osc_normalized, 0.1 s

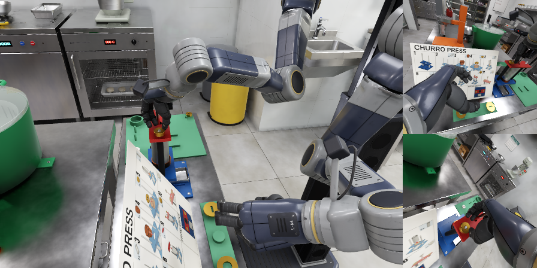R 530 12 258, 1 -1 -100, 52 -85 1, 21, tips 1 36 119, 24 72 125, 6 72 125, -10 40 65, -21 39 58. L 386 285 252, 7 -74 -67, -100 -9 0, 59, tips 15 -9 124, 23 -84 125, 6 -84 125, -10 -41 66, -21 -39 60. Base. Camera 532 580 643, -17 -79 -59, -98 18 4

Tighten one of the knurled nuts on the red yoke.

[0.000, 0.005, 0.000, -0.008, 0.006, 0.285, -0.01, -0.010, -0.016, -0.002, 0.000, 0.000, 0.000, 0.000, 0.000, 0.000, -0.002, 0.002, 0.008, 0.001, 0.006, 0.006, -0.001, 0.002, 0.000, 0.000, 0.000, 0.000, -0.23, 0.000, 0.000, 0.000, 0.000, 0.000, 0.000, 0.000, 0.000, 0.000, 0.000, 0.000, 0.000, 0.000, 0.000, 0.000, 0.000, 0.000, 0.000]
